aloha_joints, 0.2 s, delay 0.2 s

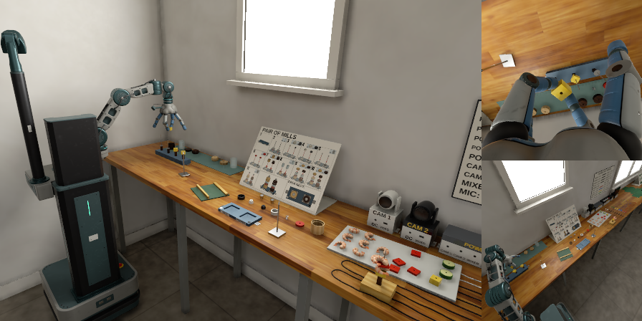R joints 100 1 29 59 1 92 -45, -55 -598 1099, 0 0 -100, 55 -84 0, 24, tips 0 -22 157, 107 0 151, 0 20 158, -107 0 151. Torso joints 589. Base. Camera -1784 414 1558, 68 -66 -33, -69 -73 2
[1.748, 0.015, 0.505, 1.022, 0.020, 1.614, -0.792, 0.15, 0.000, -0.022, 0.157, 0.107, 0.000, 0.151, 0.000, 0.020, 0.158, -0.107, 0.000, 0.151, 0.589, 0.000, 0.000, 0.000]

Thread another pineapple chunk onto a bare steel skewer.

[1.720, 0.022, 0.504, 1.040, 0.056, 1.596, -0.709, 0.05, 0.000, -0.018, 0.156, 0.107, 0.000, 0.151, 0.000, 0.013, 0.155, -0.107, 0.000, 0.151, 0.589, 0.000, 0.000, 0.000]
